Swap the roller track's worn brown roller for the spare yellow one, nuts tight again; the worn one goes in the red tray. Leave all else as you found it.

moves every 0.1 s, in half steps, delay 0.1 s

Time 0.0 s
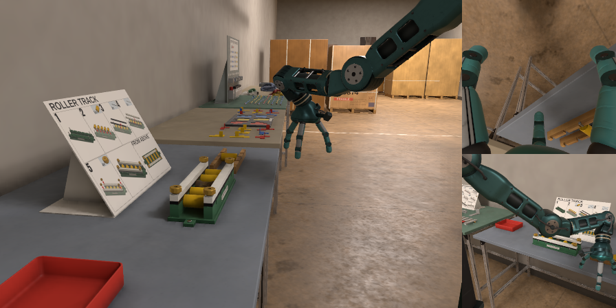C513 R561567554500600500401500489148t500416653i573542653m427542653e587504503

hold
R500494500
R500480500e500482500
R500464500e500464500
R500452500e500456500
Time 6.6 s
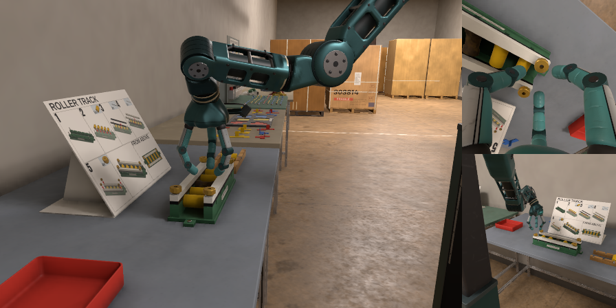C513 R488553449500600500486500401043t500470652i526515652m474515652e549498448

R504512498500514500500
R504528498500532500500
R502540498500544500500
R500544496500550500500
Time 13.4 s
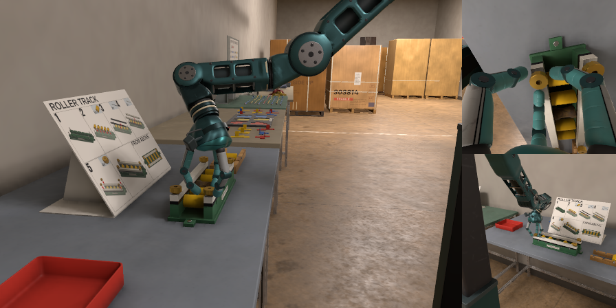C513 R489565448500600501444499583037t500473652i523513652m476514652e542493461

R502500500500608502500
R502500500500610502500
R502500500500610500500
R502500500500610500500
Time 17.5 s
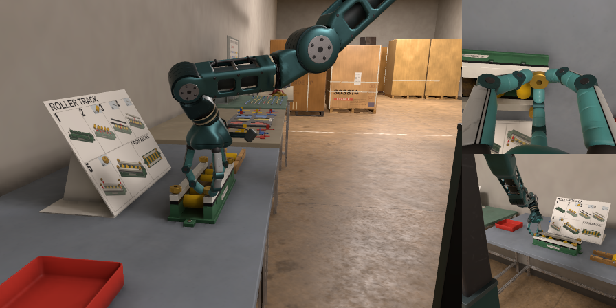C513 R489565448500600498453498412021t500481651i517510652m484509652e543492448

R502500498502386502500i483490490m516491491
R502500500500386502500
R502500500500386502500i484490491
R502500500502384502500i484490491m515491492
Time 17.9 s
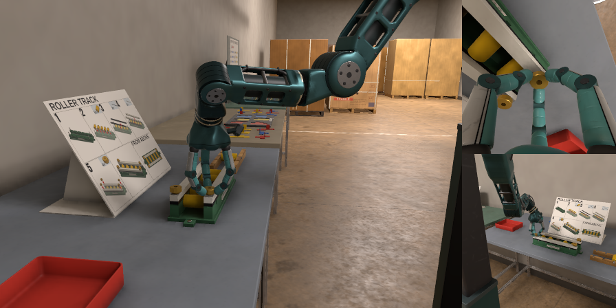C513 R489565447501600499534499406021t500481651i516509652m484509652e558504449

R502500500502386502500
R502500500500388502500t500511495i485490491m514492492
R502500500498396502500
R500500502500432504500t500510495i486491492m513492493
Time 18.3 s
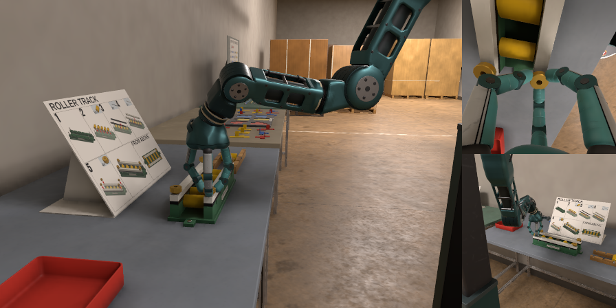C513 R489565447501600500592499462021t500481651i517510652m484509652e569510455

R500500502500472504500
Ri485490491m514492492
hold
Rt500509496i486491492m513493493
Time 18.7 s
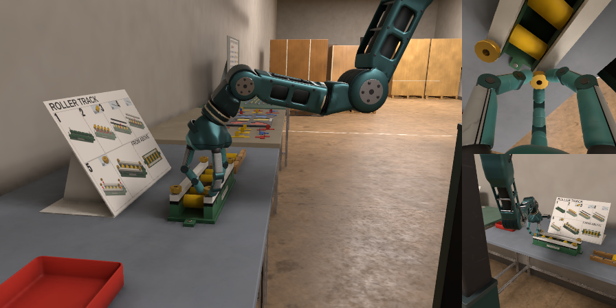C513 R489565447499600500600501492021t500481651i517510652m484509652e572512457

Rt500510496i486491492
Ri486491492
R502500502500500498500t500512495i484490491m515491492
Rt500512494i483489490m516491491
Ri484490491
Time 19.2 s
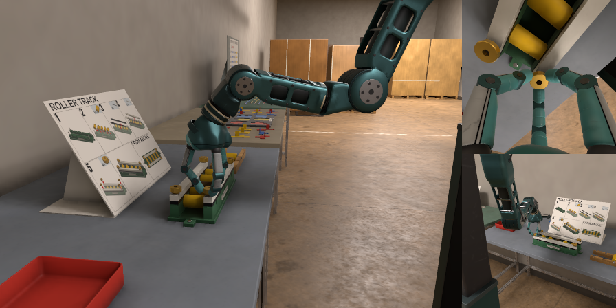C513 R489565447500600500600500492021t500481651i516509652m484509652e572512457

Rt500511495i484490491m515491492
hold
R502500502500502500500t500506498i491494496m508495496
R502500502500506500500t500501500i499499500m501499500
R502500502500512500500t500499500i501500500m499500500
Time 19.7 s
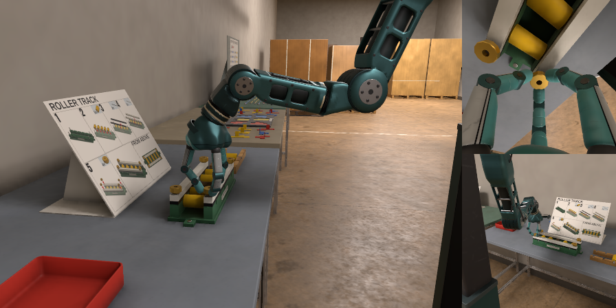C513 R489565447500600500600500491022t500480652i517510652m484509652e571512457

R500500502500520500500t500499500i501501500m499501500
R502502502500542500500t500498499i502501499m499501499
R502502500500574500500t500498499m498501499
R500500500500600500500t500495500i505503500m495503500
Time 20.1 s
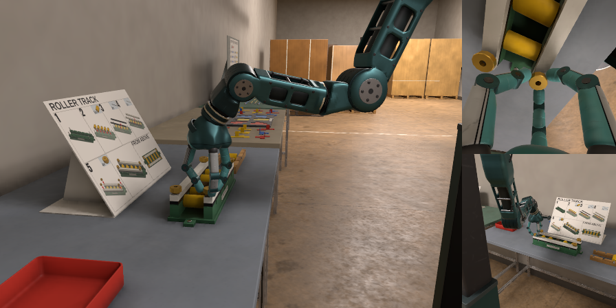C513 R489565448500600500594500467026t500478652i518511652m481511652e571511456

R496498498500610500500
R496500498502610500500t500497501
R498500498502610498500
R500498498500610498500
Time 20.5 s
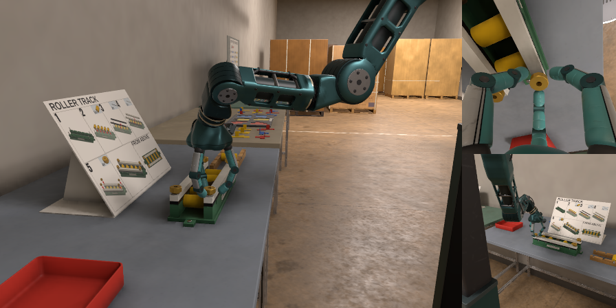C513 R489565448500600500542500409036t500473652i523513652m477513652e562506451

R500498500500610500500
R498500502500610500500
R498500502500610500500
R500498500498608500500
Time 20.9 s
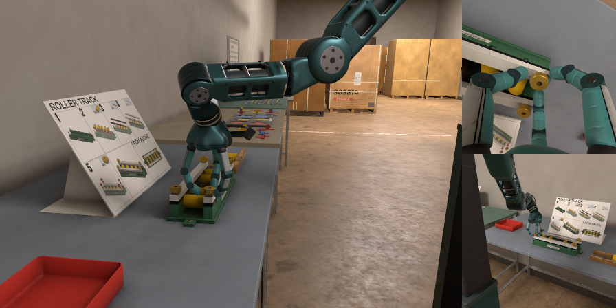C513 R489565448499600500462500407037t500473652i523513652m477514652e547496447

R500498500498610500500
R500498502498610500500
R500498502498610500500
R500500502498610500500
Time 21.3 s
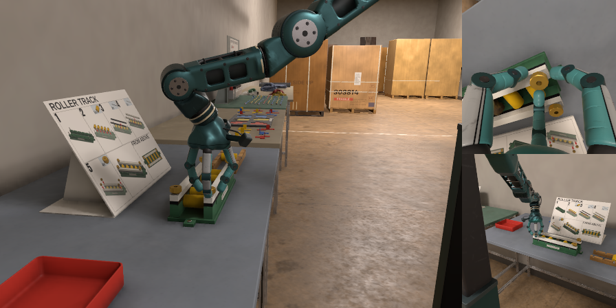C513 R489565448499600500407499464037t500473652i523513652m476514652e535483450

R498500502498612500500
R498500502498610500500
R500500500498610500500
R500500500498610500500
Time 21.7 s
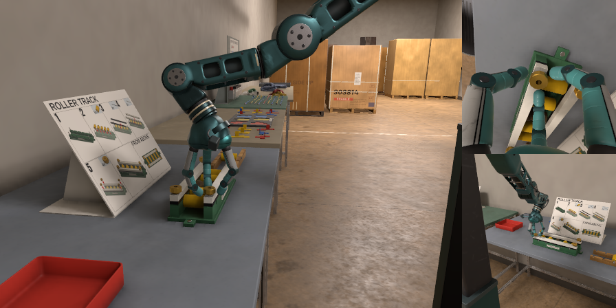C513 R489565448499600501410499544037t500473652i523513652m476514652e535484458

R500502502498610500500
R502502502500610500500
R502502500500610500500
R502500500500610502500
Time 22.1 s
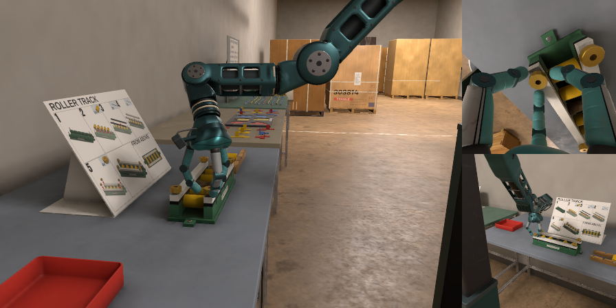C513 R489565448500600501471499596037t500473652i523513652m476514652e547497463

R502500500500610502500
R502500500500610502500
R500500500500610502500
R500502500500610500500
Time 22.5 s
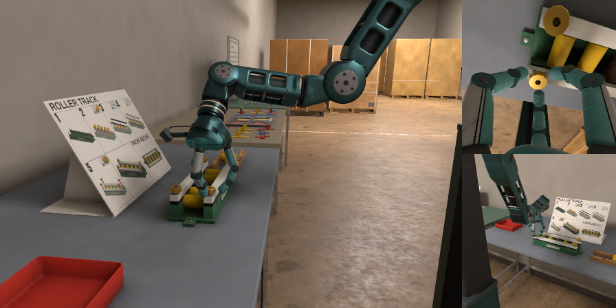C513 R489564448500600500550499587037t500473652i523513652m476514652e562507463

R502502498500610500500
R500500498500588502500
R498500498502546502500
R500500500
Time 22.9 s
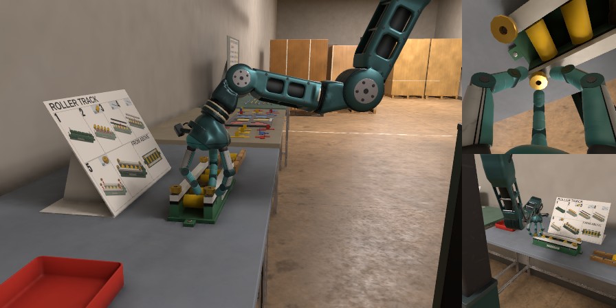C513 R489564448500600499594500535037t500473652i523513652m476514652e571511460

hold
R500500502500500500500
Rt500505500i497498500m504498500
hold
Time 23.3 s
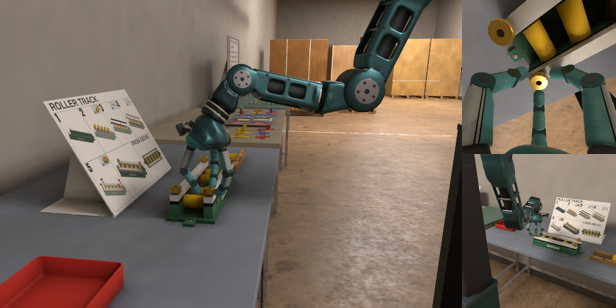C513 R489564448500600500595500533037t500473652i523513652m477514652e571512459

Rt500505500
Rt500504500i497498500m504498500
Ri497498500
Ri499499499m501499499
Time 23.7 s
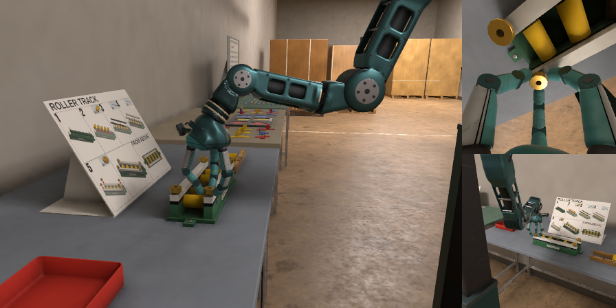C513 R489564448500600500594500533026t500479653i519511652m481511652e571512459

Rt500506497i494496497m507496496
Rt500509495i489494494m512493494
R502500500500480500500t500510495i489494494m512493494
R502500500500438500500i489494494m512493494
R502500500500406500500t500511495i488493494m513492493
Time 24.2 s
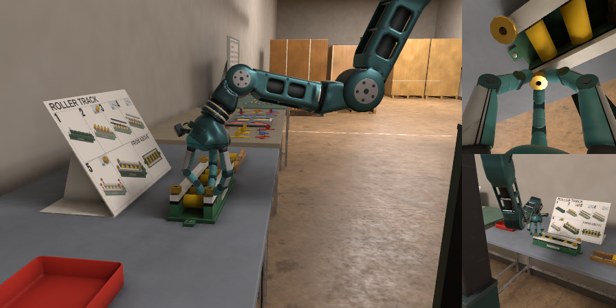C513 R489565448500600500590500543022t500481652i517510651m483510651e571511460

R502500500500392500500t500513494i486492493m515491492
R502498500500388500500t500514493i484491491m516490491
R502498502500386498500
R502500502500386498500
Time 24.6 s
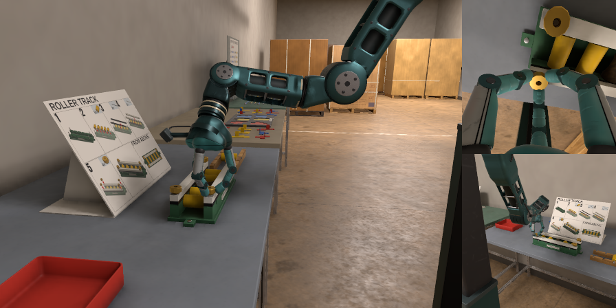C513 R489565448499600501532499595021t500481651i516509650m484509651e563508462

R502500502500388498500
R502498502500388498500
R502498502500386498500
R500498502500386500500
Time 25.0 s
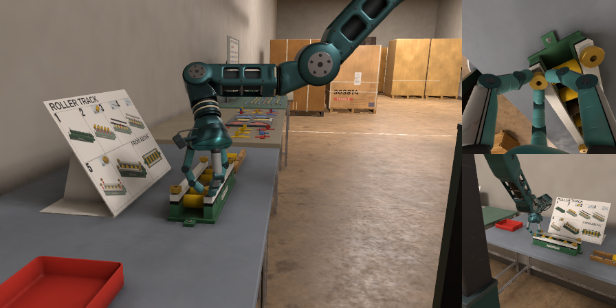C513 R489565447499600500451499587021t500481651i516509650m484509651e548498463

R500498502500388500500
R500498502502388500500
R500498502502386500500
R500498502502386500500
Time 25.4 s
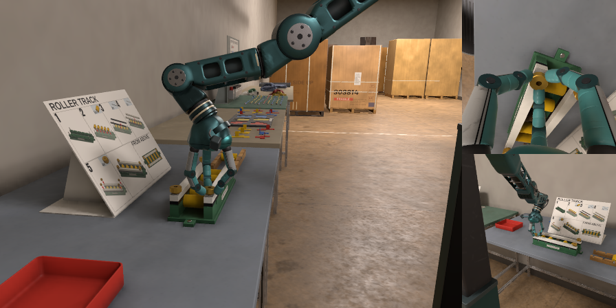C513 R489565447499600500402499522021t500481651i516509650m484509651e535484457

R500498502502388500500
R500498502502388500500
R500498502502388500500
R500498502502388500500
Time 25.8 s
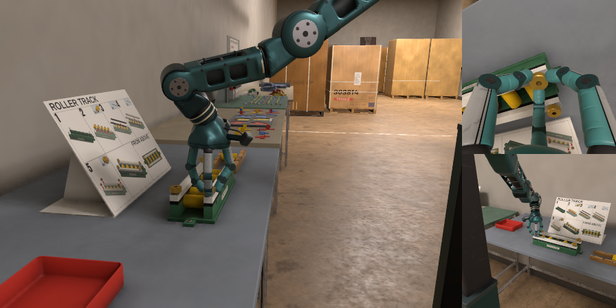C513 R489565447499600499419499442021t500481651i516509650m484509651e535483450

R500500502502388500500
R500500502502388500500
R500498500502386500500
R500498500500386500500
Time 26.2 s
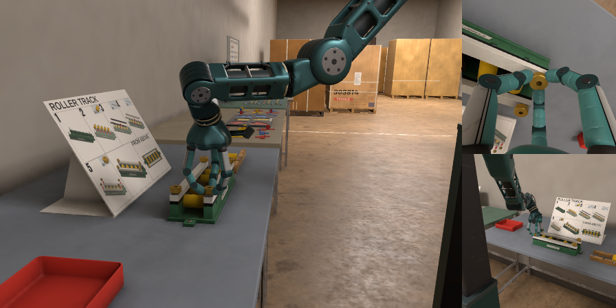C513 R489565448500600499488500401021t500482651i516509650m483510651e548496448

R500500500500388500500
R500500500500388502500
R500498500500388502500
R500498500500388502500
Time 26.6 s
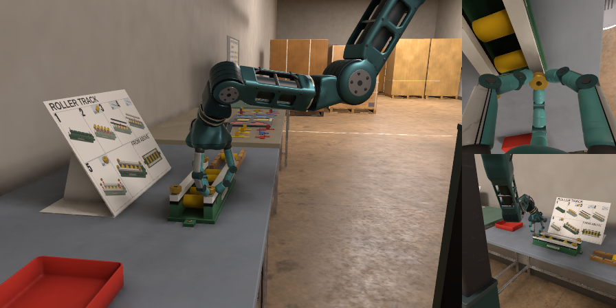C513 R489565448500600500566499425021t500482651i516509650m483510651e562507451

R500500500500386500500
R500498500500404502500
R500498500500448502500
R500498500500484502500
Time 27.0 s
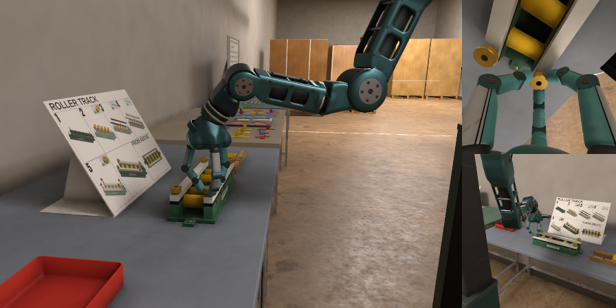C513 R489564448500600500599500488021t500482651i516509650m483510651e571511456

hold
R500498500i485490492m516490491
Rt500508496i491494495m510494495
R500498500500504500500t500501499i498499499m502499499
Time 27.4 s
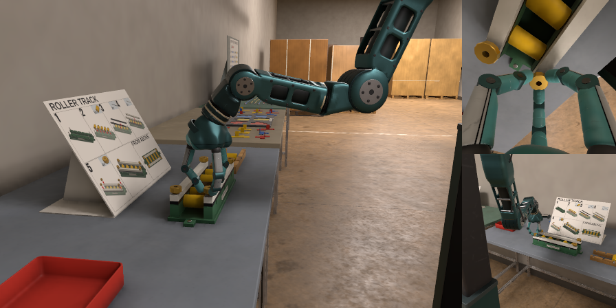C513 R489564448499600500600501490021t500482651i516509650m483510651e572512457

R500498500500512498500t500499500i501500500m499500500
R500500500500520500500t500499500i501501500m499501500
R500500500500538500500t500498500i501501500m499501500
R502500500500572498500t500497500i502501500m499501500
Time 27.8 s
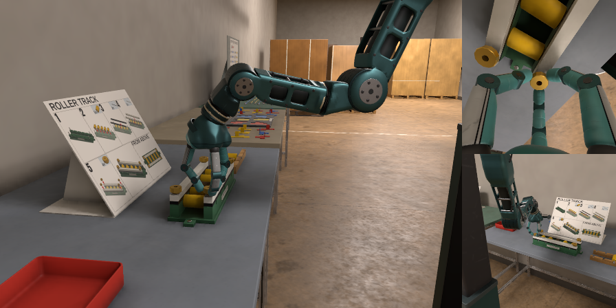C513 R489564448499600500598500479025t500480651i518511651m481511652e571511456

R502500500500598498500t500497500i502501500m498501500
R500500500500608500500m498501500
R498502498502610500500t500498500
R498500500502610500500t500498500i502501500m498501500
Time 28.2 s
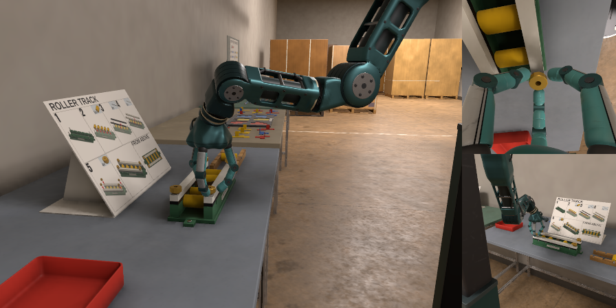C513 R489564448500600499560499420030t500476652i520512651m479512652e565508452

R498500500500610500500t500497501i503501501
R500500500500610500500m498501501
R500498500500610498500i502501501
R500498500500610498500
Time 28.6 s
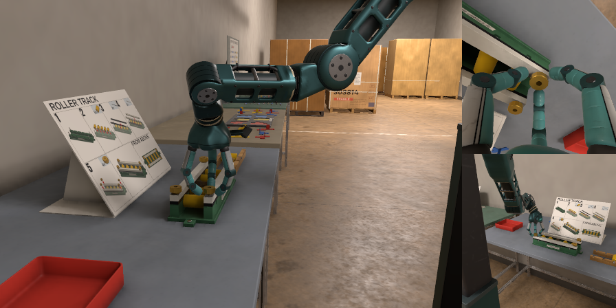C513 R489565448499600500483500401036t500473652i522513652m477513652e551499448

R498498500498610500500
R500500502498610500500
R500500502498610500500
R500498502500608500500
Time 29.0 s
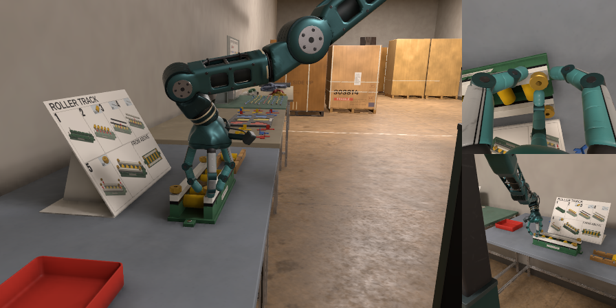C513 R489565447499600500416499445037t500473652i523513652m477513653e537486449

R500498502498608500500
R500500502498610500500
R500500502498610500500
R500500502498610500500
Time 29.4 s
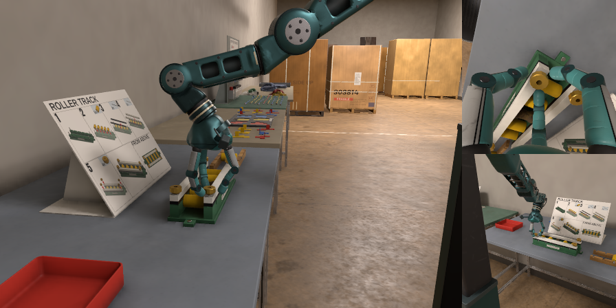C513 R489564448499600501403499523037t500473652i523513652m477513653e533482455

R500502500498608500500
R500502500498610500500
R500500502500610500500
R502500502500610500500
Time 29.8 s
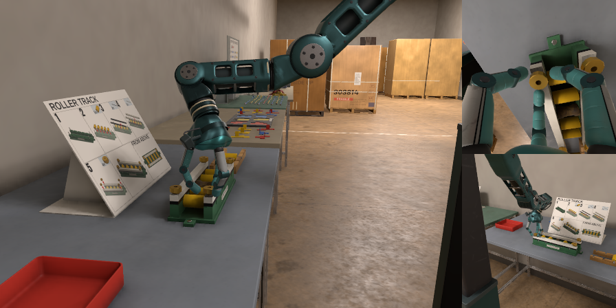C513 R489564448500600500450500586037t500473652i523513652m477513653e543494462

R502502500500610502500
R502502500500610502500
R502500500500610502500
R502500500500610502500
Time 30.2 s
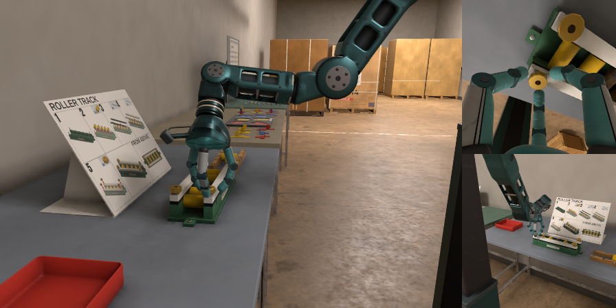C513 R489564448501600500529499596037t500473652i523513652m477513653e558505463

R502500498500610502500
R500500498500610500500
R498500498500592502500
R498500498500552502500
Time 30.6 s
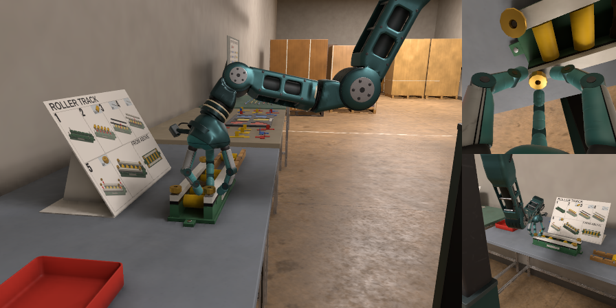C513 R489564448501600500589500546037t500473652i523513652m477513653e569511460

hold
hold
hold
Rt500504500i497498500m504498500
Rt500505500m505497500
